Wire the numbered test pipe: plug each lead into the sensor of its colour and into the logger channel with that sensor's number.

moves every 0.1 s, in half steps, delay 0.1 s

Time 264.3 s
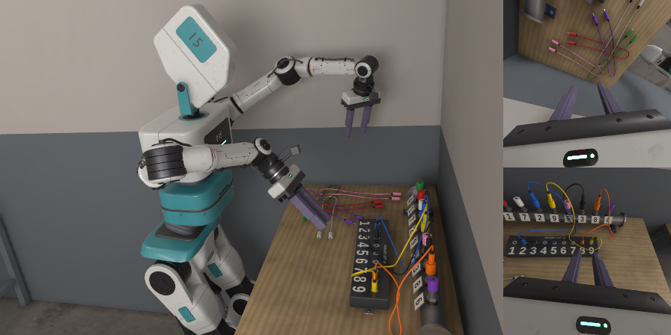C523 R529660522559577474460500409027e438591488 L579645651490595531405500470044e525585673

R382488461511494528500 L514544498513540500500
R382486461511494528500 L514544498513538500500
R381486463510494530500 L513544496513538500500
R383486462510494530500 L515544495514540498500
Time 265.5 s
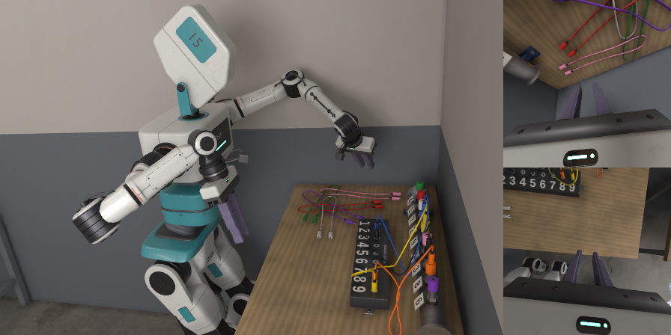C523 R477654506524597492468500405027e398618481 L590678648540578548423500564027e530599678

L520562485512556484500e505552542
L520558485507552483500e502554546
L518552486505548484500e498554547
L515548487506544485500e495550544
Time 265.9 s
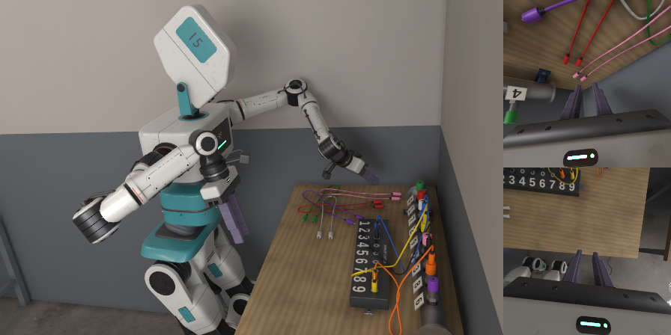C523 R477654505523597492468500405027e399618481 L595692644566568532456500590027e531610686

L511544488505534488500e495548535
L501502502500502500500
L500502500
hold
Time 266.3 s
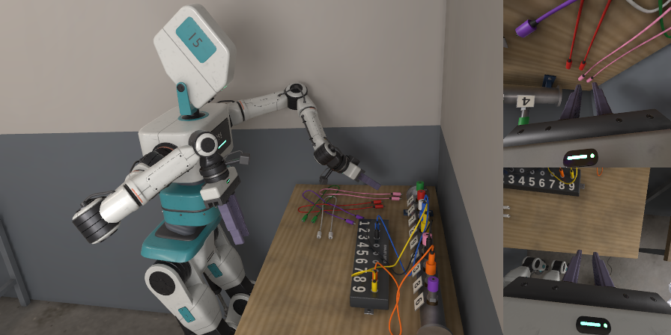C523 R477654505523597492468500405027e398618481 L596695643571565526466500594027e531613689

hold
hold
B497500496
L501500504500498500500 B486500482
L500500500 B472501465
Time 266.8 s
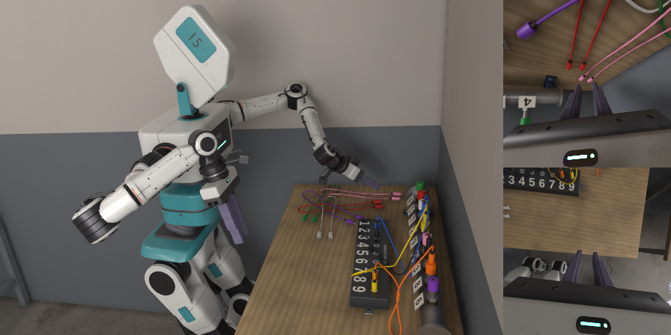C523 R476654505523597492468500405027e398618482 L595695643572565525467500594027e531613689

R491498499 B462502454
L497494497 B462501455
B472500467
B488500485
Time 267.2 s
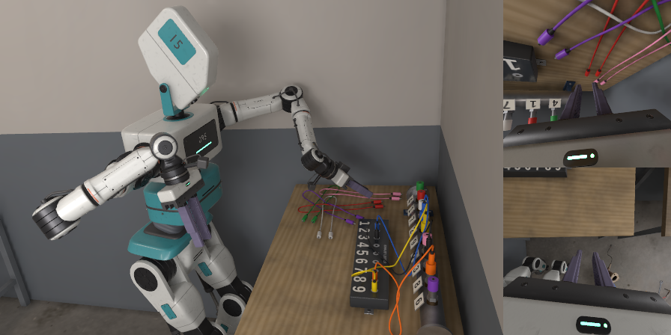C523 R448653505522597490457500410027e368618491 L584695627574565517478500597027e526613680

R508502498 L504504503
hold
hold
hold
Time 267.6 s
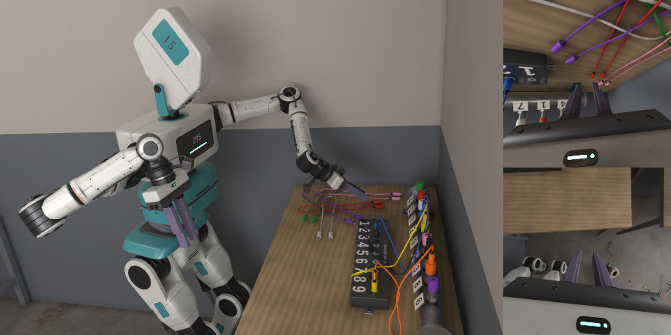C523 R443654506522597489454500411027e362618494 L581695624574565515480500598027e524613679

L500500500
hold
hold
hold
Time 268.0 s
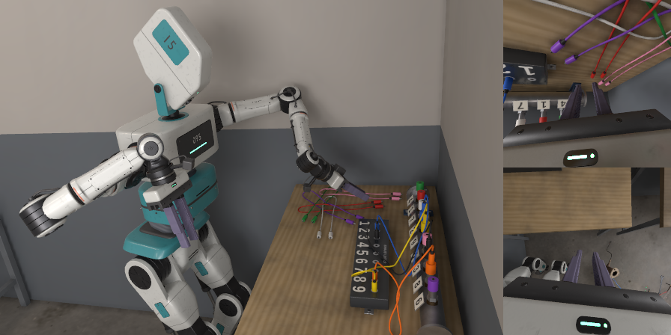C523 R443654506522597489454500411027e362618494 L581695624574565515480500598027e525613679

L499500498
L499500494500502500500
L499498485500504500500e501506497
L498496474498506501500e502514495
L498494465498508501500e502520499
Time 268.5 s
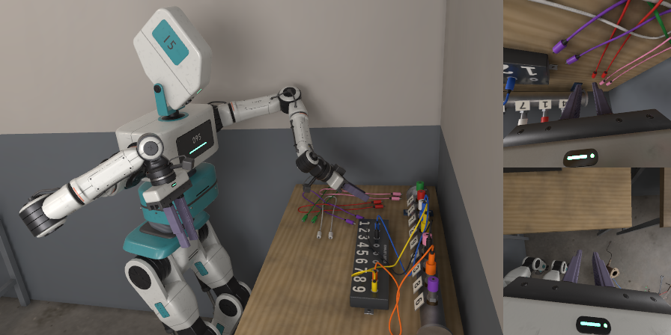C523 R443654506522597489454500411027e362618494 L581695623575565514482500598027e525614678

L496492457498510501500e502524499
L495490451496510502500e502526495
L497486445496512502500e502530495
Re498500501 L499482445496512502500e502538495
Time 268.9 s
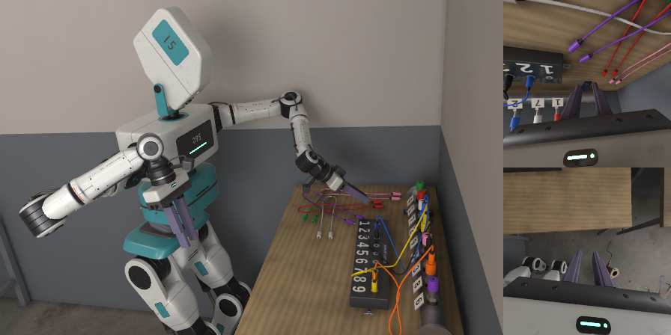C523 R443654506522597489454500411027e362618494 L580693613574566507488502599027e525619677

L501482448496512502500e499542498
L503480453495510503500e497546499
L506478459495510503500e496546497
L511478468496508502500e494550501
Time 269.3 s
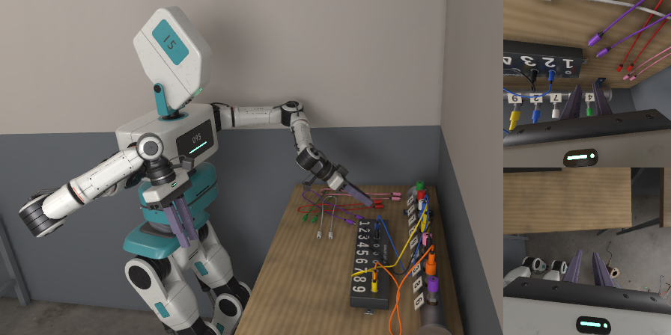C523 R443653506522597489454500411027e362617494 L580689602573568499497505600027e525628676

L514480479496506502500e492554497
L521482494496502502500e489554501
L525486505496500504500e487554502
L528494520498498505500e485554505
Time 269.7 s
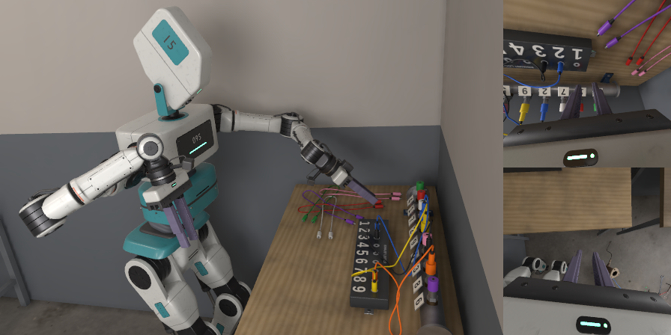C523 R443654506522597489454500411027e362618494 L584685597571570494501507600027e523639675

L530502534499498507500e483554506
L531508549500496509500e480552510
L531516558502494508500e478550509
L529524566503492510500e478546509
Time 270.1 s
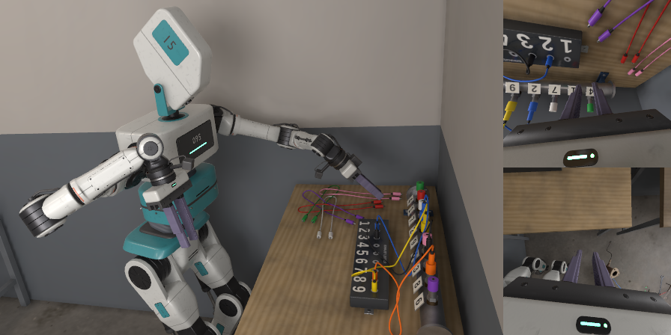C523 R443653505522597489454500411027e362618494 L590685604567574495499508600027e520651677

L522532572504490512500e478544509
L518536576504490512500e479540511
L515536575504492512500e479536511
L510536573505492511500e479532511
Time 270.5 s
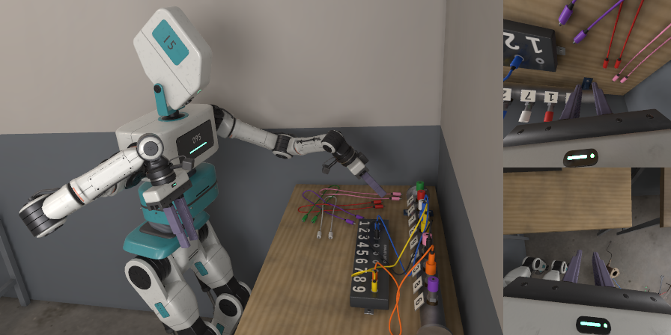C523 R443654506522597489454500411027e362618494 L595692620560580500492506600027e515660679

L505536567504492509500e479528508
L502534562504494509500e481524507
L500530554504494509500e486520507
L498524541502496508500e489514505
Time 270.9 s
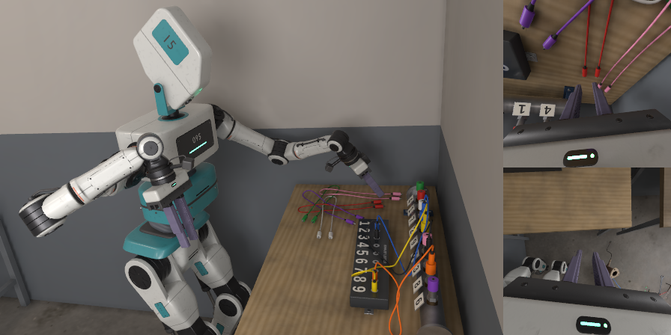C523 R443653506522597489454500411027e362617494 L597699635553585505487502599027e510667681

L498516528502498504500e493510504
L499510516501498502500e496506502
hold
hold
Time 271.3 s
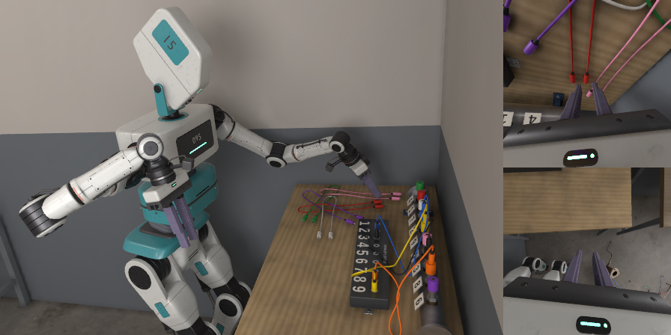C523 R443654506522597489454500411027e362618494 L596704642550587507485500599027e508669682

hold
hold
L499516498500508500500
L499532498500514500500
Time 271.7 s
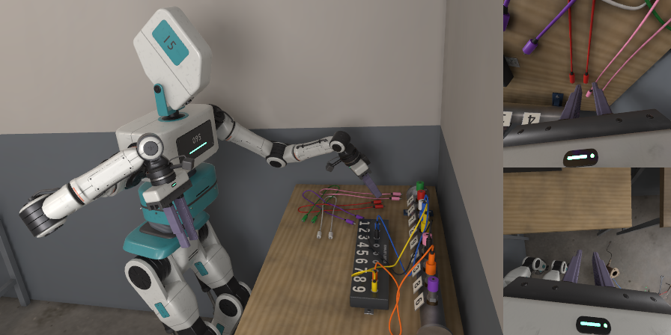C523 R443654506522597489454500411027e362618494 L596704641550587507485500599027e508669682

L498534501502510499500
L498528501500504500500
L500520500
L500512500
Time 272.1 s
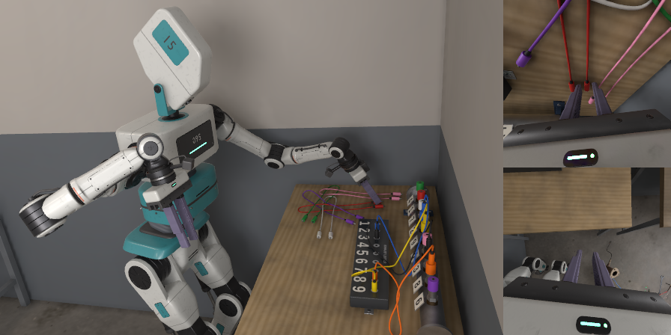C523 R443654505522597489454500411027e362618494 L596711642550587504491500600027e506671685

hold
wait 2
L500500500500500500473
hold
hold
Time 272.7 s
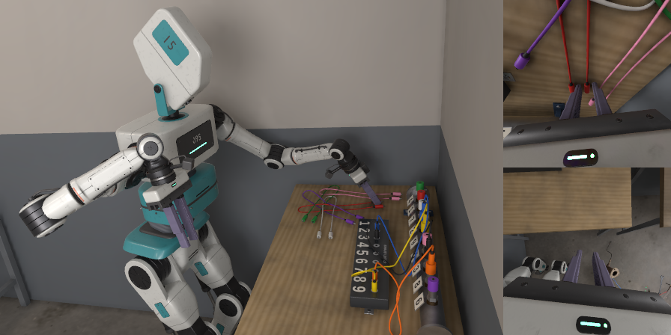C523 R443654506522597489454500411027e362618494 L596712642550587504491500600027e506672685

hold
hold
hold
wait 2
L500488500
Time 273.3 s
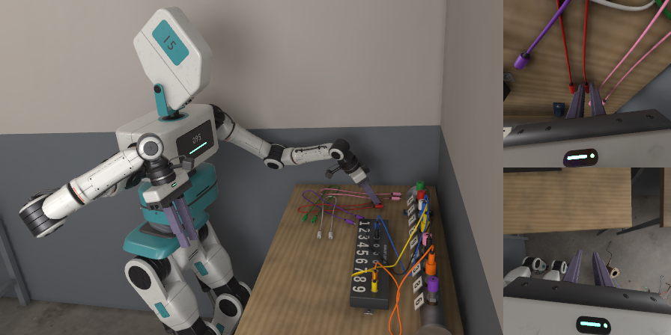C523 R443654506522597489454500411027e362618494 L596712642550587504491500600013e506672685

L500476500501498502500
L497472499501492506500
L494474496497482513500
L490474494496472518500
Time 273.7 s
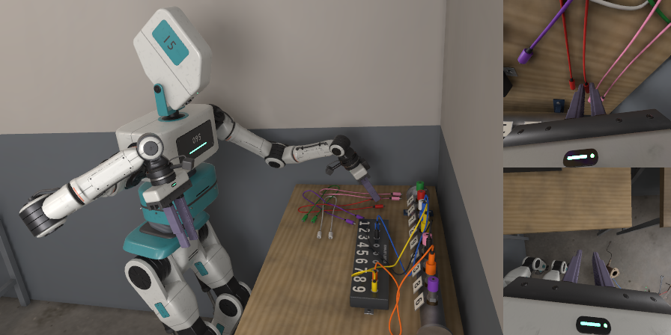C523 R443654506522597489454500411027e362618494 L596708642548588506489500599013e508670683

L484472490493462526500
L476472483491456531500
L471472474488452533500
L468476467482448531500
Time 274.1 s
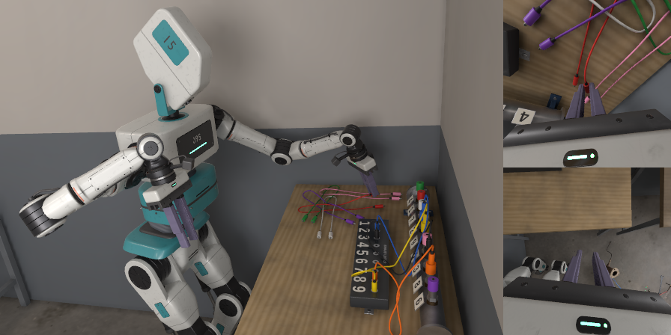C523 R443654506522597489454500411027e362618494 L592702639528595511462500593013e514662671

L465482462479448529500
L466488459478450527500
L467490456475450526500
L468492454471450523500
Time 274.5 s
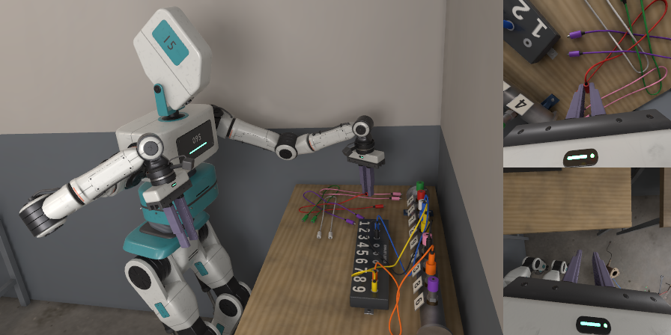C523 R443654506522597489454500411027e362618494 L585698631503600502430500571013e518652660

L470494453470450520500
L471496452468450516500
L475494450466448513500
L478496448465448511500e467556488
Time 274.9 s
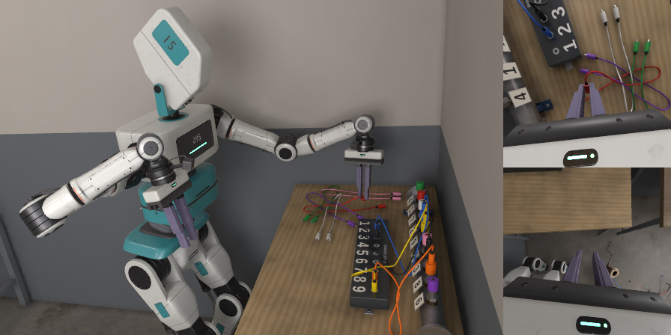C523 R443654506522597489454500411027e362618494 L578696620491597478408501539013e517655658

L485496447464450509500e457560481
L489496447464450505500e449564479
L495496446464450500500e438568475
L503498447464450496500e430564468
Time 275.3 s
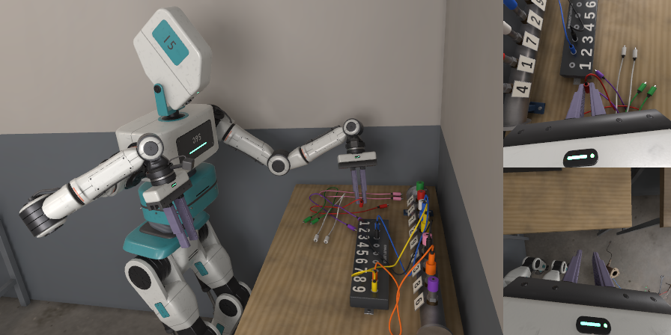C523 R443654506522597489454500411027e362618494 L574695609500587451400500500013e507668655

L508498449463450494500
L516500452465450488500
L525500456468450485500
L529500463470454486500
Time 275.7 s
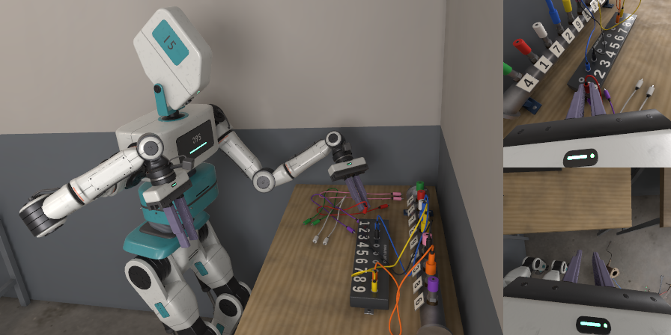C523 R443654506522597489454500411027e362618494 L576695598527570434407500462013e491681647

L528500470477460485500e435528486
L527502478482468487500e456524506
L522502482487478488500e474516511
L513500489e487508506
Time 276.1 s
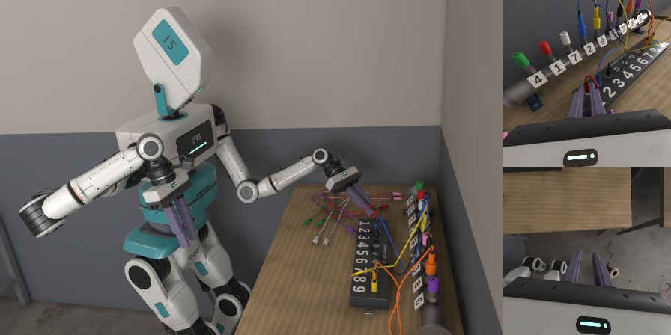C523 R443654506522597489454500411027e362618494 L582695591554554435423500436013e477687643

Le497502504
L502500499500500500500
hold
L500502500
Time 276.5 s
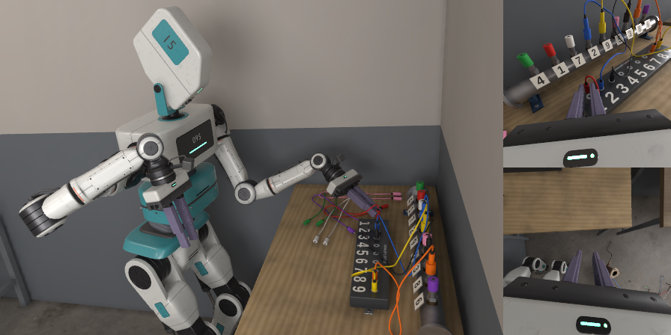C523 R443654506522597489454500411027e362618494 L584695590558550436426500432013e476688644

L497510499
L497518499
L497520499
L498518501
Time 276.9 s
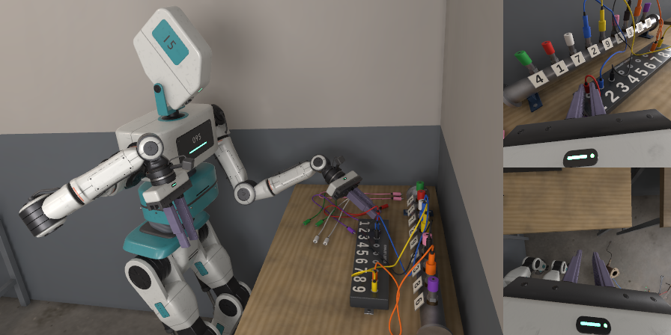C523 R443654506522597489454500411027e362618494 L584697589559550436426500432013e475689645

L500516500
L500518500
L500518500
hold
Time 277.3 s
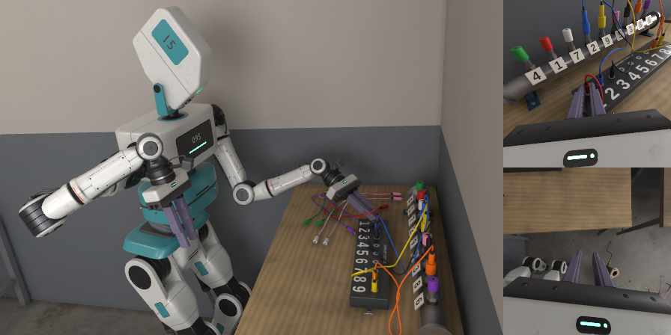C523 R443653506522597489454500411027e362617494 L583699589559550436426500432013e474690645

L500514500501500502500
hold
hold
L500520500
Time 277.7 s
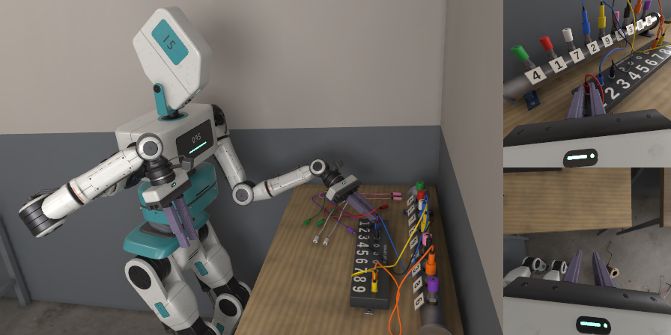C523 R443654506522597489454500411027e362618494 L583700589559549436426500432013e473690646

L500528500
L502534499
L500536500
L500538500
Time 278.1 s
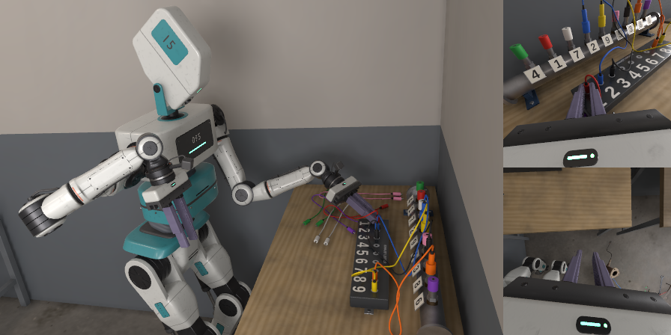C523 R443653506522597489454500411027e362618494 L583701589560548435426500432013e473690646

L500536500
L502522499
L502508499
L501504497
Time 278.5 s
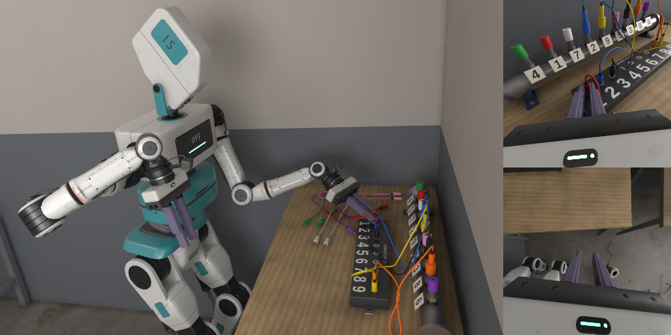C523 R443654506522597489454500411027e362618494 L583701589560547435426500432013e473690646

hold
hold
hold
L502504499501500502514
hold
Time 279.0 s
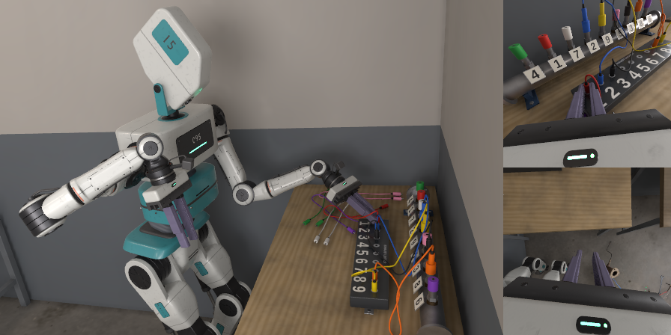C523 R443653506522597489454500411027e362618494 L584701589559549436426500432013e474690646

hold
hold
hold
hold
L487488513
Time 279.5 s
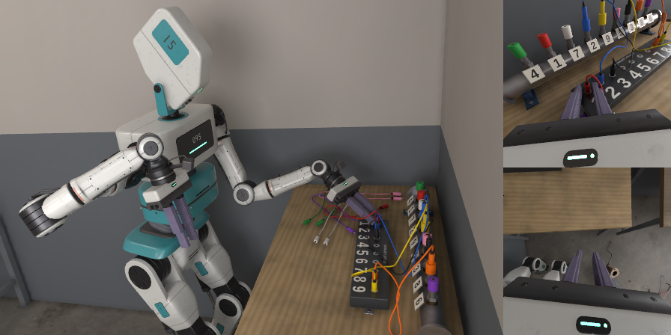C523 R443654506522597489454500411027e362618494 L584701589559550436426500432026e474690646

L476474528
L474452538e491506504
L479430542e504500503
L487418540500496500500e518494500
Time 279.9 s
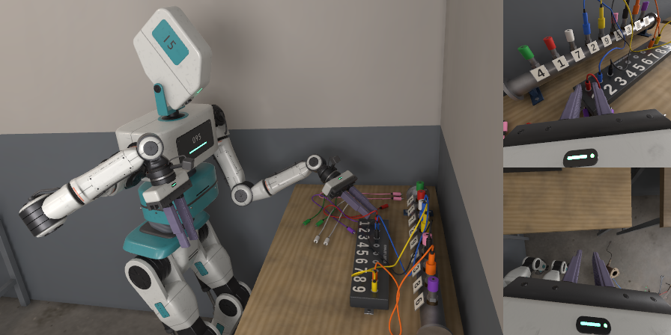C523 R443654506522597489454500411027e362618494 L580695594559550436426500432027e472691647

L495414538501492502500e527488495
L499410534501488502500e535482489
L503410532501486502500e539476485
L505410531501486502500e546470484
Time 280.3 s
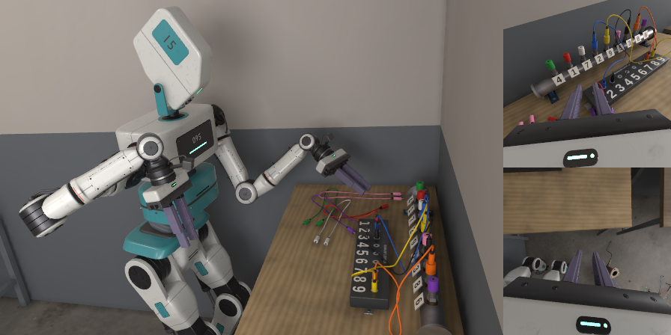C523 R443654506522597489454500411027e362618494 L578676603562551440431500428027e477689646

L506410530501486502500e550464484
L508410530501486502500e555460484
L509410527501486502500
L511410526501486502500
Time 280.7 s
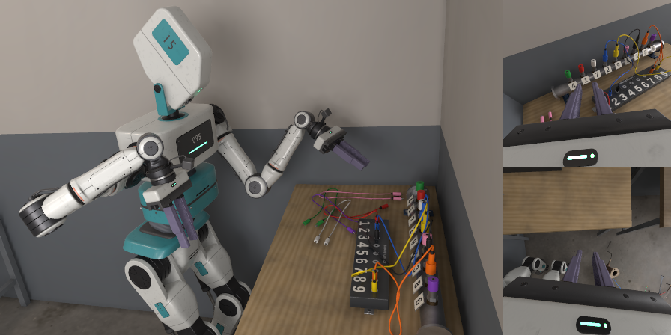C523 R443654506522597489454500411027e362618494 L579656610568552447439500421027e488681642

L511410526501486502500
L511410526501484502500
L511412526501486502500
L509420522501488502500
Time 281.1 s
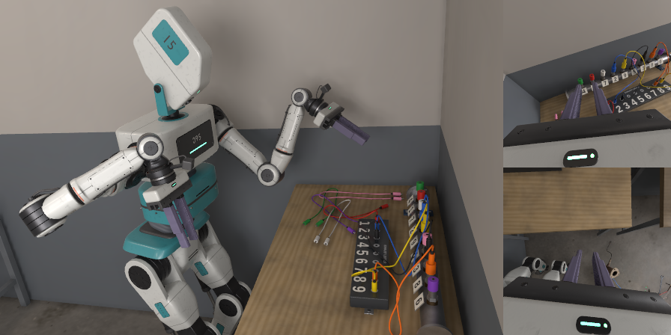C523 R443654506522597489454500411027e362618494 L581636616572553456448499414027e501668640

L506436517501490502500
L505462511
L502488504
hold
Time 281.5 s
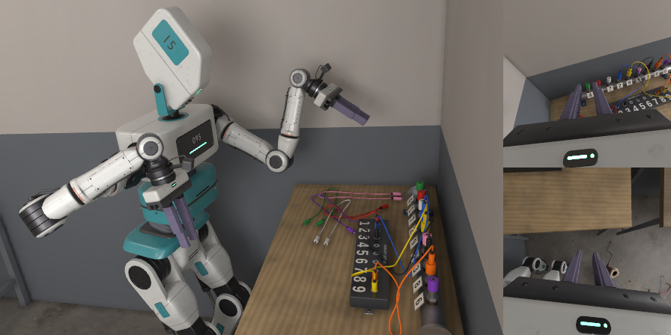C523 R443654505522597489454500411027e362618494 L583623620574555461454499411027e509657640

hold
hold
hold
hold
L501504497498498501500
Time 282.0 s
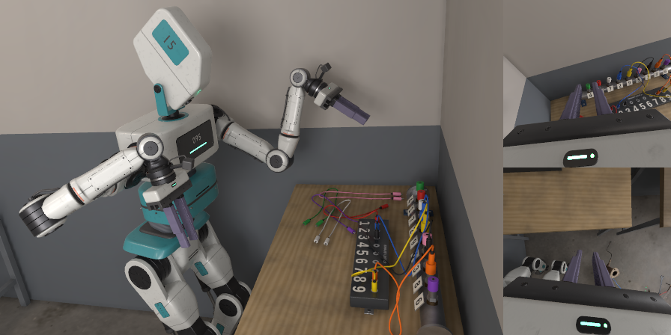C523 R443654506522597489454500411027e362618494 L583623620575554461454499411027e509657640

L502512495494496505500
L500520491487492511500e493508495
L501528488481490516500e493512499
L502536486479488520500e491514500
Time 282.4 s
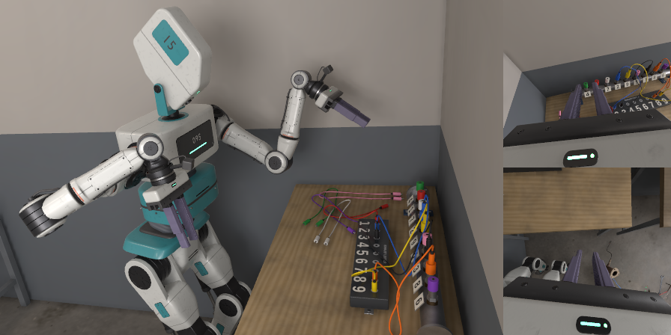C523 R443654506522597489454500411027e362618494 L583626618573556461459491409027e508658639

L501544484474484524500e488518499
L498550479470480529500e487522500
L497556477467478532500e485522501
L495564476464474536500e482524500
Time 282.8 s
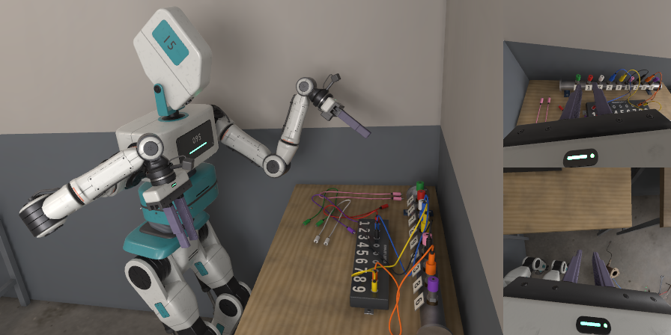C523 R443654506522597489454500411027e362618494 L583636614567561458475465410027e505661639

L492568475463470539500e480526501
L489574474461468542500e479528502
L487576473460466545500e479528502
L485578474462464548500e477526503
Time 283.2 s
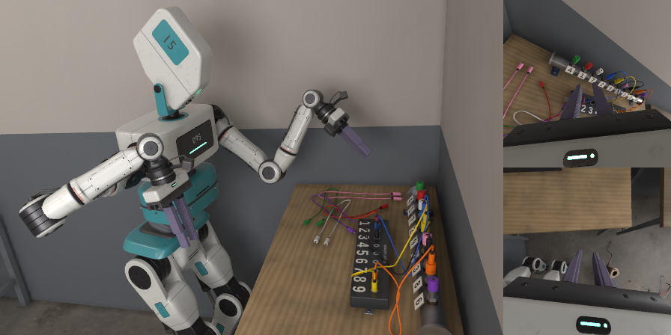C523 R443654506522597489454500411027e362618494 L581652608557568454511438422027e501667639

L482580473463460550500e477524503
L478580475463458552500e474526502
L475582477466458553500e474526502
L473578478470456551500e475526504
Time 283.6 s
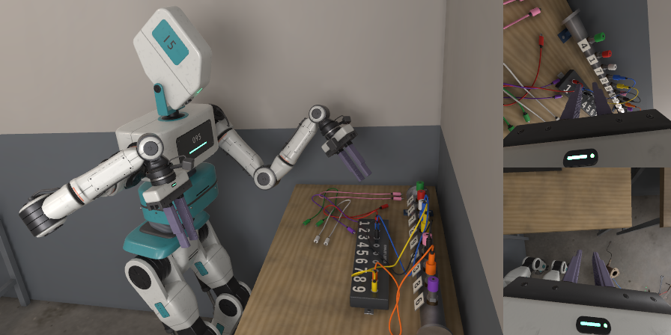C523 R443654506522597489454500411027e362618494 L577669603545574449556433452027e496673639

L471576479471456550500e475524504
L470570481473458549500e475522504
L471566483477460547500e475520504
L470562486480462544500e478518505
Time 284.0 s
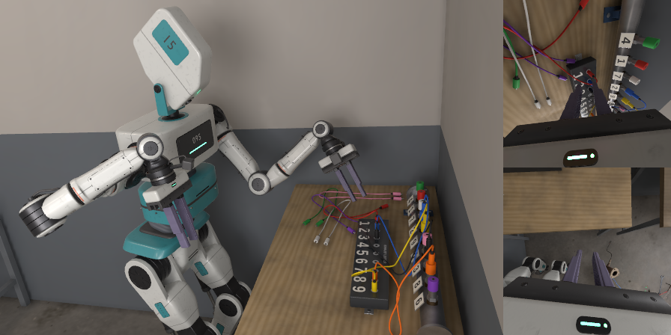C523 R443654506522597489454500411027e362618494 L570686598532578446588455488027e490678640

L471556488482464540500e478516505
L474548488485468537500e481514503
L477542489489472532500e486512503
L480536492491476527500e487510502
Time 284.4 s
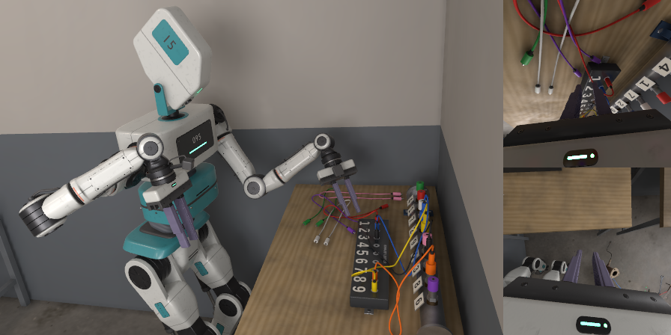C523 R443654506522597489454500411027e362618494 L564697595523579444597483517027e485682641

L484528495493482521500e489508501
L487518497495486516500e492504502
L492512497498492510500e495502503
hold
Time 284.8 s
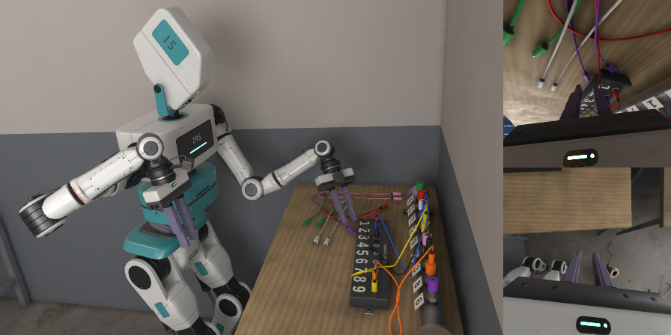C523 R443653505522597489454500411027e362618494 L561703594519580443595499530027e483684641

hold
L500500500500500500500
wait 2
L501512502500488500500e487512509
L502528499500474500500e469524513
